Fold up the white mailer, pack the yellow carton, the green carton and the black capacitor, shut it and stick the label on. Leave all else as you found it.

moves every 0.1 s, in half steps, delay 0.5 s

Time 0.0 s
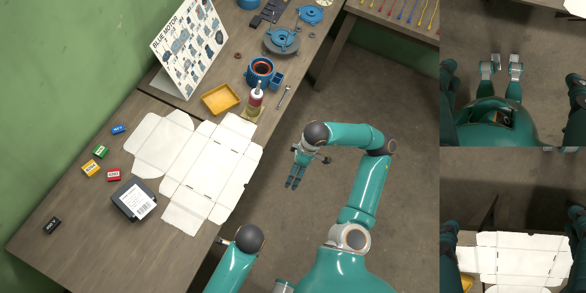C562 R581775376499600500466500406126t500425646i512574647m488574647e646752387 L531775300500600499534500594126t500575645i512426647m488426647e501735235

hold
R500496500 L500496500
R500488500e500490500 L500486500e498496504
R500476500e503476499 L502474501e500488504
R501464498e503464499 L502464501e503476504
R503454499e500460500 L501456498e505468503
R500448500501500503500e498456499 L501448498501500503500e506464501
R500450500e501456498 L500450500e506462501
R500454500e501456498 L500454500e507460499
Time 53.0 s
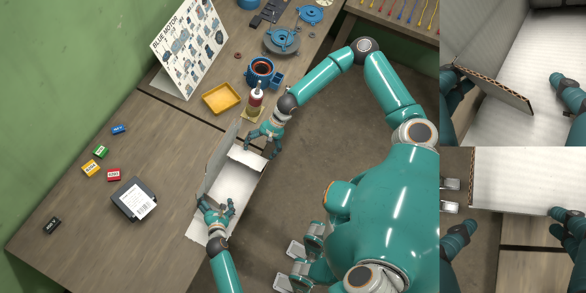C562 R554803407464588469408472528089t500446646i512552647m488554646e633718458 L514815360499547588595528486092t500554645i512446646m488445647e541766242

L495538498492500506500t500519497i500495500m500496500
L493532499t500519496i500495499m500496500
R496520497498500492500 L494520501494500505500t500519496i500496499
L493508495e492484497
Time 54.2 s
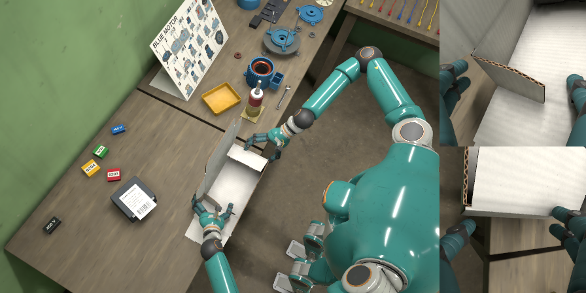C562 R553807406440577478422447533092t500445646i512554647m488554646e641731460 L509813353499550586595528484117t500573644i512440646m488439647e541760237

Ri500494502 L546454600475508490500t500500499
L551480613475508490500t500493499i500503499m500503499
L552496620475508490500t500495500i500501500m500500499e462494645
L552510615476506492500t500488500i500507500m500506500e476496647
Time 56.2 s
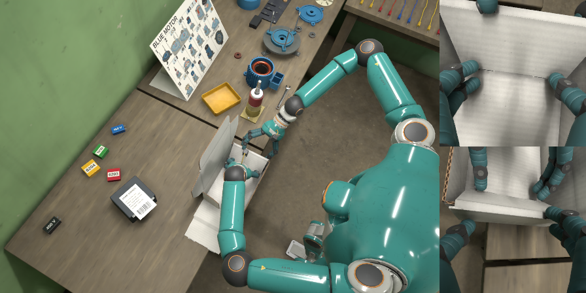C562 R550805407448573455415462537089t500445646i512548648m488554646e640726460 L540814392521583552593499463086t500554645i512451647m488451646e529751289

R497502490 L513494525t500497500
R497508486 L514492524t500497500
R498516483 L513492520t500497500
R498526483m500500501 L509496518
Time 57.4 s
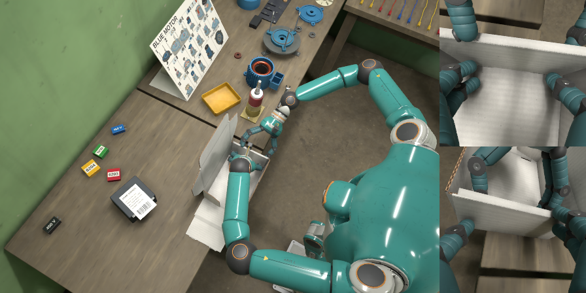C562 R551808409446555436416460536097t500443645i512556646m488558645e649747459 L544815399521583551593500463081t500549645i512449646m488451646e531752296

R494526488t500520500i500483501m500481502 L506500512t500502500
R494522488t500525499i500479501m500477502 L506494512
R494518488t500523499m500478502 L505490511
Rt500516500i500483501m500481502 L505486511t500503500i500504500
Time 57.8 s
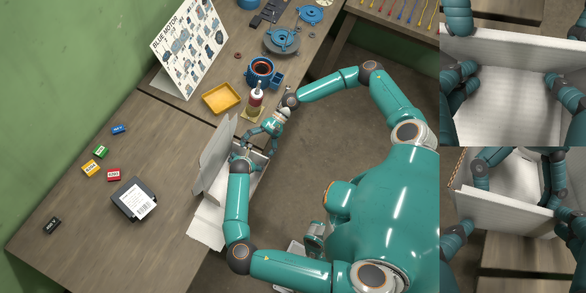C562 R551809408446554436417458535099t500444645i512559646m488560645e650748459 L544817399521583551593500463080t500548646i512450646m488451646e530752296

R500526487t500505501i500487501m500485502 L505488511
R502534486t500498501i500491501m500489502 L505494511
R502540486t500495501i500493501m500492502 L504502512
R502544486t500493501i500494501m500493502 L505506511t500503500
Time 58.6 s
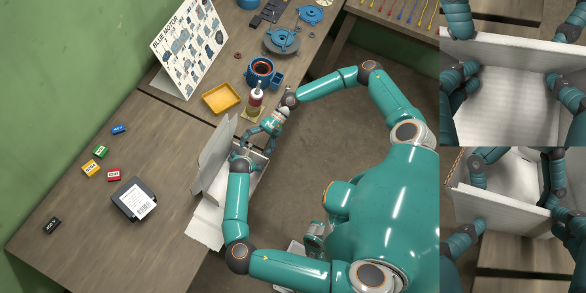C562 R550808409446554436417457535080t500459646i512555646m488556645e649749459 L544816399521584551593500462080t500549645i512452647m488451646e530751296

hold
R496536488i500494501m500493502 L505502513i500500501
R495532487t500494500 L505496515t500503500i500499500
R495528485 L507492514
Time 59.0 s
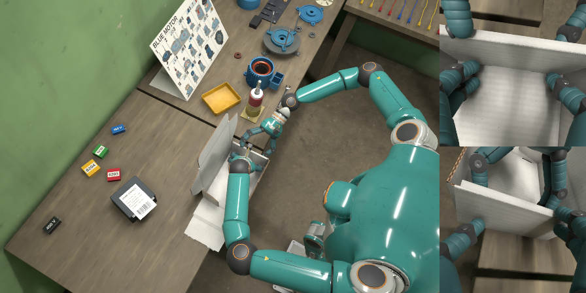C562 R550809408445553436417455534087t500455645i512559645m488559644e650750459 L544816398521583551593500462081t500550645i512453647m488451646e531752296

R495526482493502481500 L506490517
R495528482m500494503 L506490517
R495534482 L508494516i500499500
R497538481 L508500516
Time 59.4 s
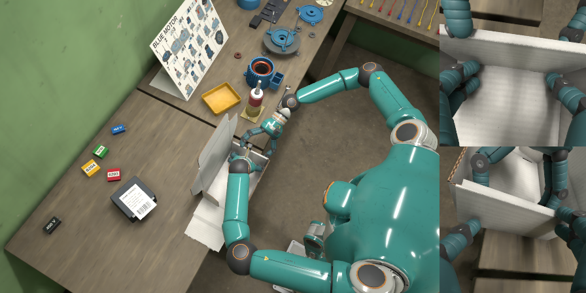C562 R550809408444553436418455534091t500451645i512559645m488560644e650750459 L544816399521583551593500462081t500550646i512453647m488451646e530752296

R497540481 L507504514i500499500
L507506514t500503499
R495540482t500497501i500494502m500493503 Li500499500
Rt500498501i500493502m500492503
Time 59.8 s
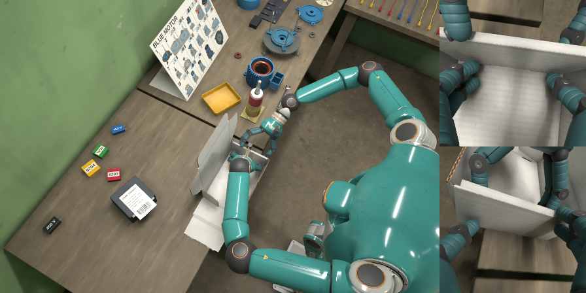C562 R550809408444554436417456535092t500450645i512558645m488559644e650749459 L544816399521584550592500462081t500550646i512452647m488451646e530751296

Ri500492502 Li500499500
Rt500500501i500490502m500490503
R495536482496504479500t500502501i500488502m500488503 Lt500504501i500499501
R496534484503508479500e465474502
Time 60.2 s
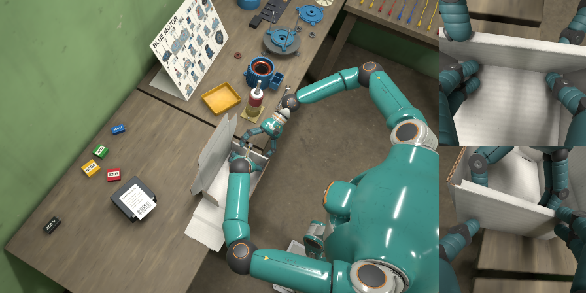C562 R550809408444553437418455534092t500450645i512559645m488559644e650750459 L544816399521583551592501462081t500550645i512452646m488451646e531752296

R496530484506510477500 L505504513
R497530486506510477500t500503500m500487502
R497532486503508480500i500487502 L506506512
R498536487
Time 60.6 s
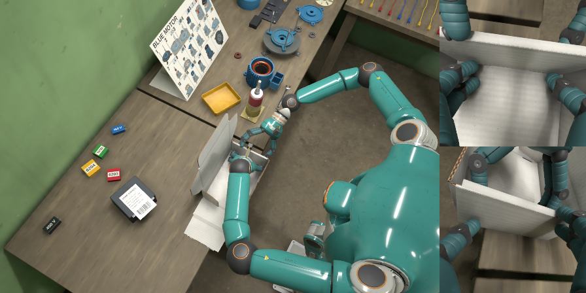C562 R550809408444554437418455534092t500451645i512560646m488560644e650749459 L544816399521583551593500462081t500550645i512451646m488451646e531752296

R498540487t500502501i500488502m500492501 L506508512
R498544487t500499501i500489502m500494501 L506510512
R498546487t500498501i500490502m500495501 L506512512
Rt500496500i500491502m500496501 L506510512
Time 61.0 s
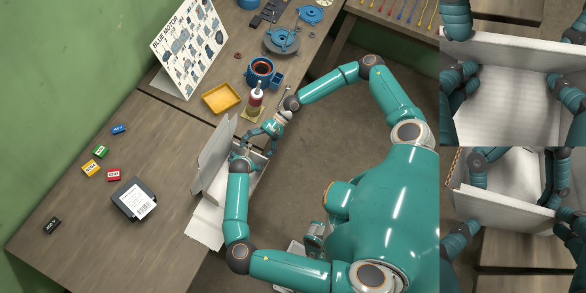C562 R550809408443561445418455535090t500451645i512560645m488556646e646740461 L544816399521583551592500462082t500550645i512451647m488451646e530752296

hold
Rt500495501m500496502
Rt500495501i500491503
R497542490t500495501
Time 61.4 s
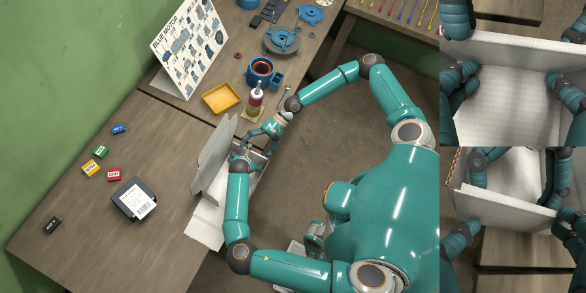C562 R550809408443561446418454534090t500452645i512561645m488556645e647740461 L544817399521583551592500462083t500550645i512450647m488451646e531753296

R500542491 L505508511i500501499
R503542492t500498501i500488503m500493502 L505508509
R506542495t500501501i500485503m500491502 L504508507
R506542495t500505500i500482503m500487502 Lm500501501
R506542495t500508500i500479503m500484502 L501508506
R504544496t500511500i500476503m500482502 Li500500501
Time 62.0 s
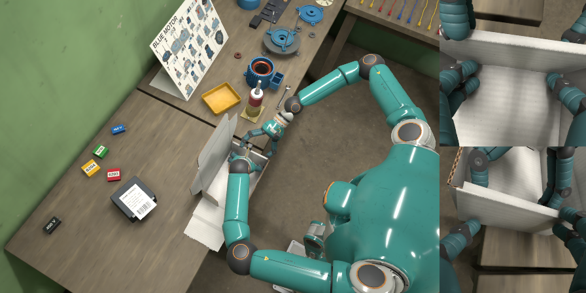C562 R551810408442561446418453534092t500451646i512563644m488558645e647741461 L544817399521583551592500462083t500550646i512450647m488451646e531753296

hold
L503508505
R506544495
R506544495491504478500
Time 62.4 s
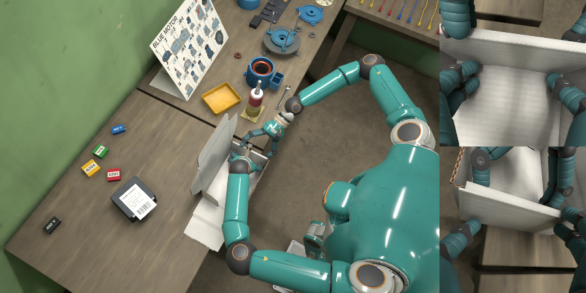C562 R551810408442561446419453534092t500453646i512565644m488559645e647741461 L544817399521583552592501462082t500551646i512451646m488451647e530753296

Lt500503500
hold
R501534497t500506500i500477503m500483502
R494512501i500478503m500484502
R488492504494506474500t500504500
R486480503501508470500t500502499i500483502m500489501 Lt500502500
R489476501510510466500t500498500i500490502m500498501
R496474497519512461500t500495500i500496501m500504500e433400483 Lm500499500
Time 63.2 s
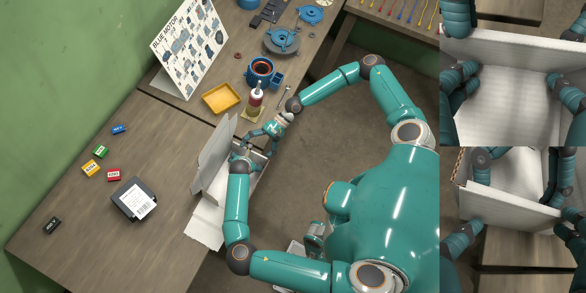C562 R551810408442561445418453534089t500455646i512564644m488558645e647741461 L544817399521583552592501462082t500550646i512451647m488451647e530753296

R500478496521514462500t500494500i500501500m500505500e434406475
R498486496518512469500t500492499i500504499m500505499e445434476 Lt500500499
R498502496511510477500t500490499i500506499m500506499e460468482
R498510496504508487500t500491499i500505500 L504506503m500498500
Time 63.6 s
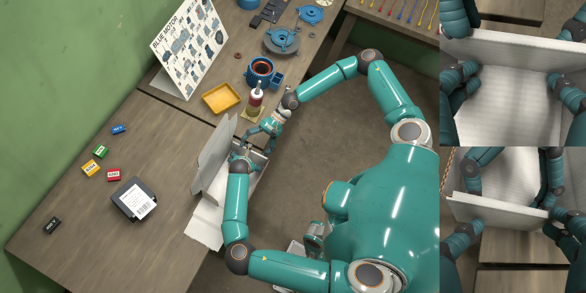C562 R549805409450570450414465536074t500456646i512549647m488545647e641731461 L543817399521583552593501462083t500552646i512451647m488452647e530753296

R501508497t500492499i500503500 Lt500499500
hold
R500500500500500500500 L500500500500500500500m500498500
Rt500498500 Lt500498501i500500499
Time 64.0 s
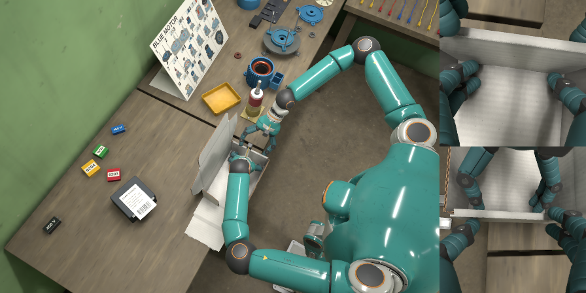C562 R549802409463585463411479540086t500448645i512551646m488551647e630716456 L544817399521583552593501463083t500551645i512451647m488452647e531752296

Lm500499500
Rt500501500 Lm500501500
Rt500502501 Lm500501500
Rt500503501
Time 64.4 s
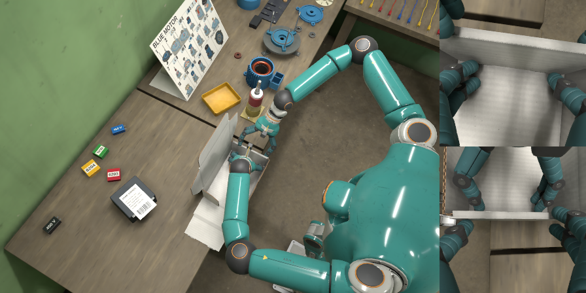C562 R548802409464586464411480541095t500442645i512554647m488554646e629716456 L544817399520583552593501462083t500551645i512451647m488451647e530752296

R501514497499502498500t500503501 L501506502
R503530492499504498500t500503501 L505510504499498498500i500500501
R502538490499504498500t500503500 L505510506
R504544489t500504501 L506508508501498497500
R502546490i500497502
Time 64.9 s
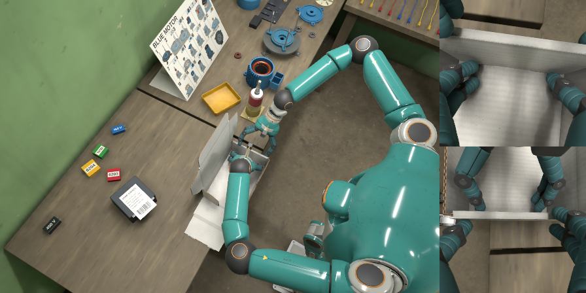C562 R548802409464586464411480541095t500442645i512554647m488554646e629715456 L544816399520583552593501462082t500550646i512451646m488451647e530752296

R502544490t500504501i500495503
R500542491i500493504 Lt500502500
R499532494i500488504 Lt500503500
Ri500486504m500501501
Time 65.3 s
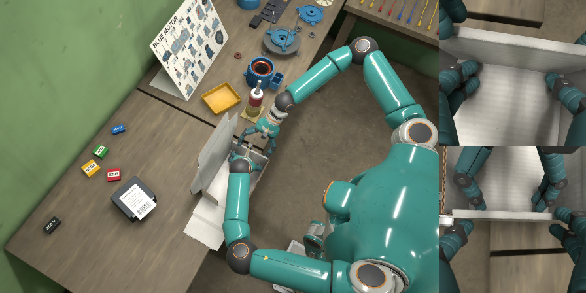C562 R549804408462585465412477541096t500443645i512558644m488554646e629716456 L544817399521583552593500462080t500548645i512451647m488451647e531752296

Rt500505501i500484504
Ri500482504m500501502 Lt500504501
R500532496496510484500i500480504 Lm500502501
R501534493503510479500t500506501i500479504 L505504509
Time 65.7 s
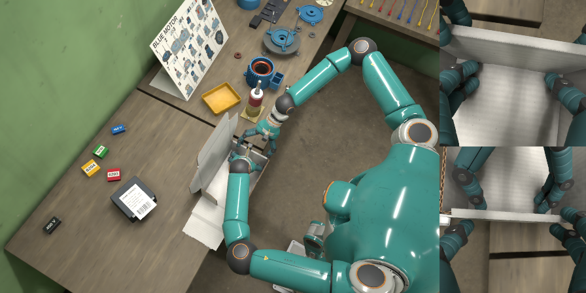C562 R549806408461585465411476539098t500443645i512564645m488554646e628717456 L544817399521583552592500462080t500548645i512451647m488450646e531753296

R501538493506512472500t500507500i500478503 Lt500505500
R503542492505512470500t500508500i500476503m500503501 L505504509m500502500
R504542494503512474500i500475503
R504542496500510478500t500509501i500474503 Lt500506500
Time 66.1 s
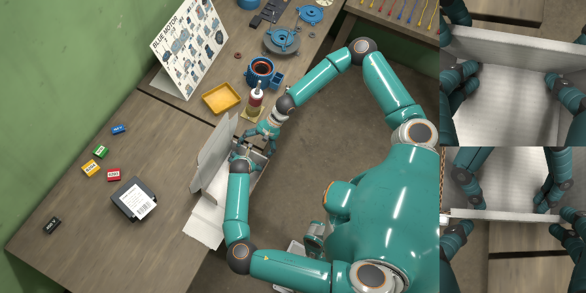C562 R549806408461586467412475539098t500442645i512562645m488553646e628716456 L544817399521583552592500462080t500548646i512451647m488451646e531753296

Ri500473502m500504501
Rt500510501i500472502 L505504509
Ri500471502m500505501 Lt500507500
R506540495i500470502
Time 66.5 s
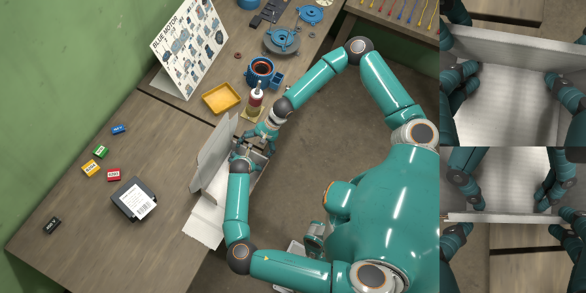C562 R548806408466591476411478540098t500442645i512561645m488553647e622712452 L544817399521583552593500462080t500548646i512451647m488451647e531753296

Rt500511501i500469501m500506500
R506530495492506488500i500468501m500507500
R503518496495502494500i500467501 L505506506
R501506497496500497500t500510501i500467501m500508500e496500497
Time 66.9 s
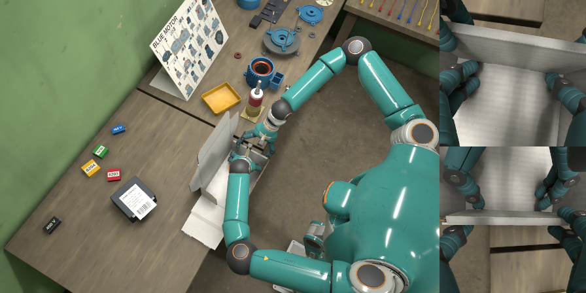C562 R548806408468592479411479540096t500443645i512560646m488552647e620712451 L544817399521583552593501462081t500549646i512451647m488451647e531753296

R503494496496500497500i500467501m500510500 Lt500506499
R504484498495504494500t500505501m500512499 L506506504m500499501
R502478499492506488500t500502501m500513499 Lm500496501
R498472501492506484500t500500501i500477498m500516497 Lt500499500
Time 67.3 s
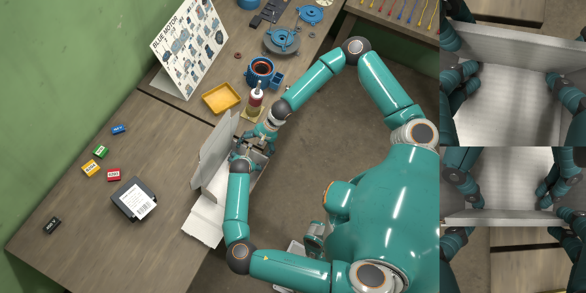C562 R548807408468593480411478540091t500447645i512558646m488550647e620712451 L543816399520583552593501462081t500550646i512451647m488452646e530752296

R494468501493508481500t500499500i500481498m500518497 Lm500493500
R493470499496512479500t500498499i500485497m500519496 Lt500496501m500493500
R490478498503516480500t500497499i500489497m500518496 Lt500496501m500494500
R487484496511518481500t500496499i500491497m500519496 Lt500495500m500495500
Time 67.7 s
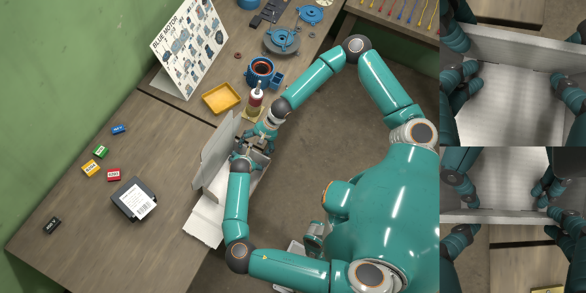C562 R548804409472594480411482541078t500451646i512546649m488547648e620710451 L544816400520583552593501463086t500556645i512451647m488456647e531752296

R487496493518520482500i500501499m500508498e450476458 Lt500496500
R488502490515516486500t500497500i500517501m500493502 Lt500497500m500499500
Rt500497500i500520501m500489503 Lt500494501i500504500m500506501
Ri500521500m500490502 Lt500490501i500507500m500510501
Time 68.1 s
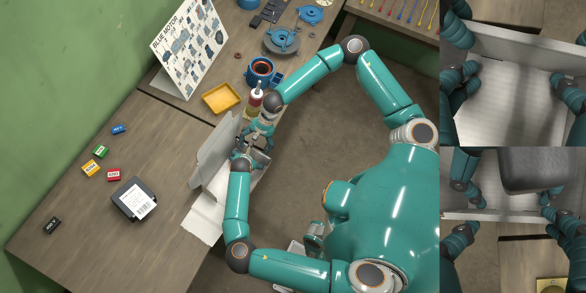C562 R547798409486597481412497548081t500448646i512537647m488557646e616708448 L544816400520583553593501463086t500554645i512451647m488451647e531752296

Rt500497499i500517498 Lt500487500i500509499m500513500
Ri500507499m500497500 Lt500489500i500506500
R497504495496506497500t500497499i500500499 Lt500494500i500501500m500508500
R497508495496506496500t500497499i500497500 Lt500500501i500497500m500504500
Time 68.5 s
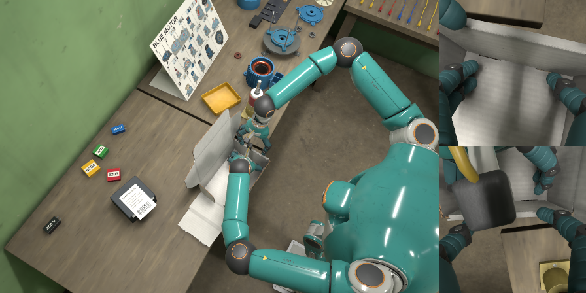C562 R546797409494600492417500555088t500446646i512544647m488560646e609704442 L543816399521583552593500462084t500550645i512452647m488447646e530752296

R498510496495508494500 Lt500502500i500496500m500502500
R500510496494508492500i500498501 Lt500503500i500496500m500501501
R502514495494508492500t500498500 Lt500504500i500496500m500499501
R502522495i500497502
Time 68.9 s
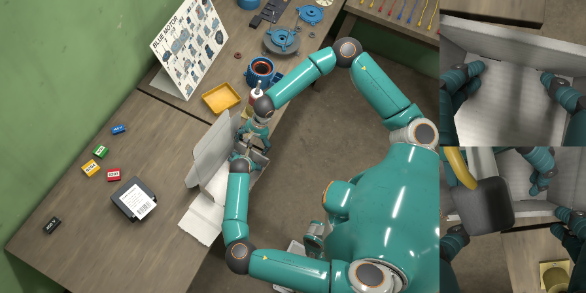C562 R546797409495600492417500556094t500445645i512557646m488555647e609704441 L543816399520583552593501462069t500543646i512459647m488453646e530752296

R506530499t500500501i500497502 Lt500504500m500499500
R508536498t500502501 Lt500504500i500498500m500498500
R509540500i500497502
R509542500 Lt500505500
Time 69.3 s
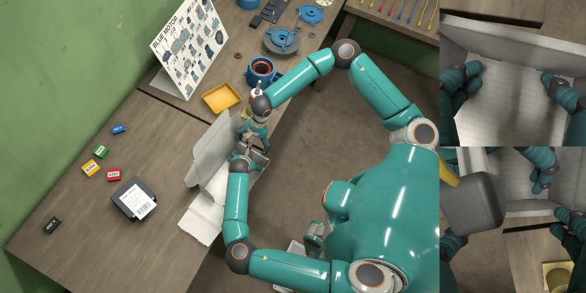C562 R546798409498599489419504558095t500443645i512556646m488555647e608706441 L544816400521583552593500463072t500544646i512455647m488454647e531753296

hold
Rt500502500i500498503
R509538500i500499504
hold
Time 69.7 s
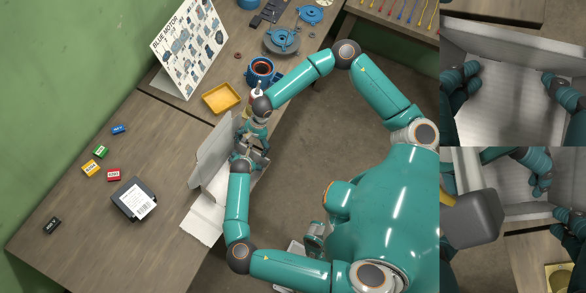C562 R546799408495599490420502560094t500443646i512555645m488554647e608706441 L544817400520583552593501463074t500544646i512453647m488453647e531753296

Rt500502500
R507530501496498488500i500499504
R503518501497498495500t500502500 L501504502499498498500
R504508503498500496500 L500504500
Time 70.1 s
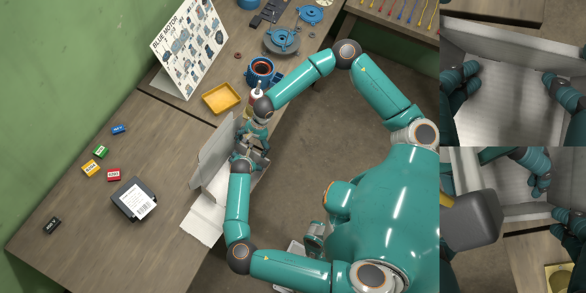C562 R546799408493599490420501560093t500444645i512553645m488554647e608706442 L544817399520583552593501463075t500545646i512452647m488453646e531753296

R507500505i500500503 L500504500499500498500
R518502513487502502500t500499500i500501502
R531508525471506514500t500499500i500501500
R533520526461506524500i500501498e590536562 L502502499499502498500
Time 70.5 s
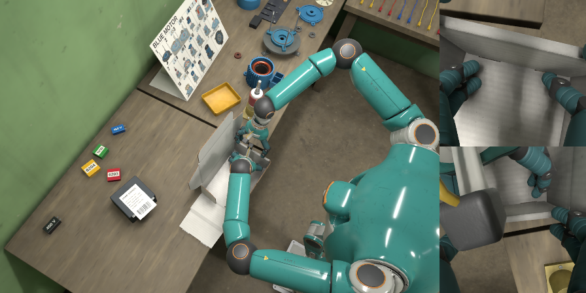C562 R546799408492599491420499561092t500445645i512553647m488554647e609705442 L544817399520583552593501463075t500545646i512452647m488453646e531753296

R522532518458504528500 L502500499499506498500m500499500
R511538508462502526500i500501498 L499496498499510498500t500502500i500499500m500499500
R504542503464500523500 L499496498499512498500t500501500
R500530500475500517500i500500499 L501494502499510498500t500501500
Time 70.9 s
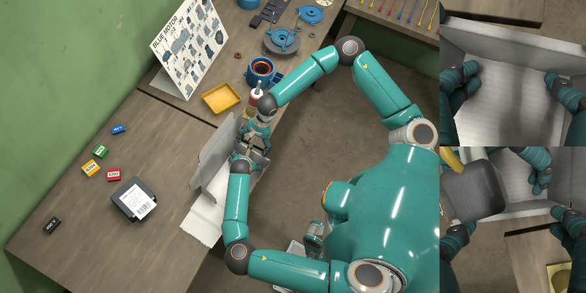C562 R549799410486597482422501562092t500445645i512554649m488554647e617707448 L544817399520583552593501462078t500548646i512452647m488453647e530753296

L501498502i500499500
hold
hold
hold
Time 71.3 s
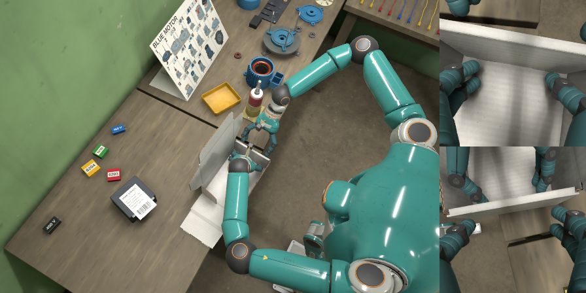C562 R551805412468584456422504563092t500445645i512554647m488554647e632720458 L544816399524583551590501456081t500550646i512452647m488452647e531752296

hold
R489502488495496503500 L498498496500498500500
R480504474492494506500 L495498491500496500500
R482506473494494505500 L492500484500494500500
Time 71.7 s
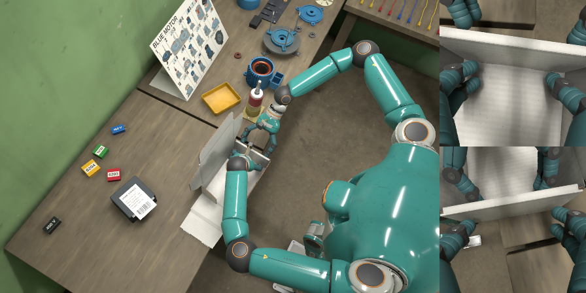C562 R551806412465581452422504563092t500445645i512554647m488554647e634723458 L544815399525583550589500455081t500550646i512451647m488452647e531752297

R485504479498492501500 L491502482500492500500
R485502479500492500500 L491500482500492500500
R486502478500492500500 L492502484500492500500
R489502483500494500500 L494502488
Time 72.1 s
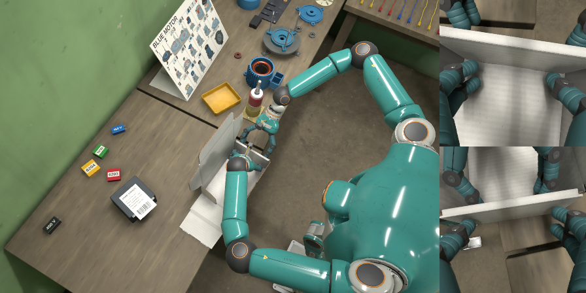C562 R549807410465579449421504561092t500445645i512554646m488554647e633726458 L544815399524583550590500456081t500550646i512451647m488452647e530752296

R491502487500496500500 L496502493501496497500
R495502491 L498502496501496497500
Lt500501500
Rt500499500
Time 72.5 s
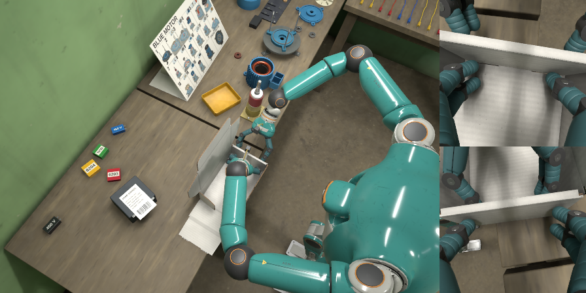C562 R546807406467578447418504556093t500445645i512555646m488554647e629728457 L541815394521583551592501461081t500550646i512451647m488452647e529751291

hold
Rt500496500i500501500m500502500 Lt500504500i500497500m500497500
R499502498i500502501
R501498502t500495500i500503501m500503500 L500500500500500500500t500506500i500496500m500496500
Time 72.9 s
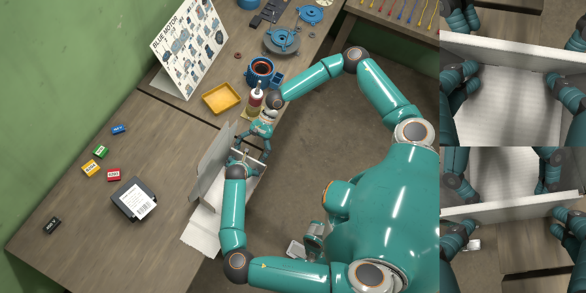C562 R545807405468578446416504555093t500445645i512555646m488554647e628728456 L540815393521583552593500462081t500550646i512451647m488452647e529752289

R504482507t500496500 L495498491t500507500i500496500m500496500
R509466513i500502500 L488496477498496501500t500506499
R511450512t500501500 L481496463493484499500t500502500
R509442509t500502500i500499499m500499500e518462504 L479496455487468500500t500499500
R511448512500500500500e521466505 L473498451480450501500t500498500
R515462521500500504500t500504500i500498500m500497500e531478509 L469500448479436502500t500498500
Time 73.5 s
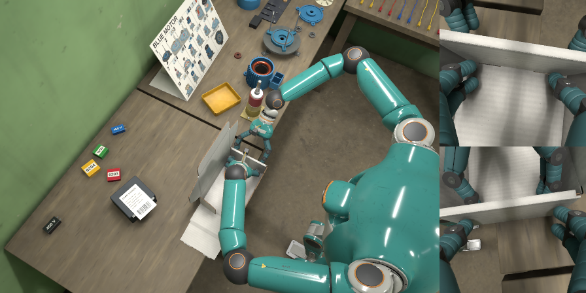C562 R546806405468578446417504555100t500441645i512557647m488557647e629728457 L540814392521583552592500462090t500555646i512448647m488448647e529751289

R517486543498502510500t500504500i500498500e542498512 L465502448481426503500
R511500562499502512500t500513501i500491501m500490501 L461500450484424504500
R489508566499502512500t500502500i500497500m500497500 L458508452488426506500
R465508554498502514500t500510500i500491500m500491500 L459514458490434507500
